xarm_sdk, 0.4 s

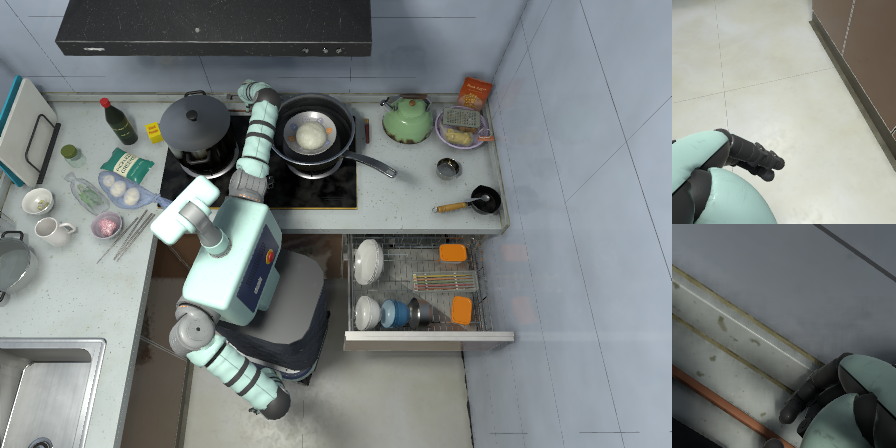R 320 -754 840, 17 20 -96, 18 -97 -17, 7, tips 14 25 90, 15 53 92, 5 36 62. L -61 328 578, 62 -10 -78, 41 -80 43, 81, tips 13 10 103, 18 -89 104, 3 -89 105. Base. Camera -403 360 2390, 12 -41 -91, -96 -29 0
right.set_servo_cartesian([320.0, -753.6, 839.6, -169.8, -11.8, 8.2])
right.set_gripper_position(76)
right.move_thumb(14.3, 24.7, 90.5)
right.move_index(14.8, 52.9, 91.6)
right.move_middle(4.9, 36.2, 62.0)
left.set_servo_cartesian([-60.7, 328.4, 577.9, 150.8, -26.9, 41.4])
left.set_gripper_position(850)
left.move_thumb(12.7, 10.3, 103.3)
left.move_index(17.8, -89.0, 104.3)
left.move_middle(3.4, -89.5, 105.3)
base.move(0.0, 0.0, 0.0)

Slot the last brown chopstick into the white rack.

right.set_servo_cartesian([318.2, -760.2, 834.7, -172.3, -9.8, 10.1])
right.set_gripper_position(84)
right.move_index(15.0, 51.0, 91.0)
right.move_middle(4.9, 36.2, 62.9)
left.set_servo_cartesian([-60.8, 328.4, 577.7, 150.9, -27.0, 41.4])
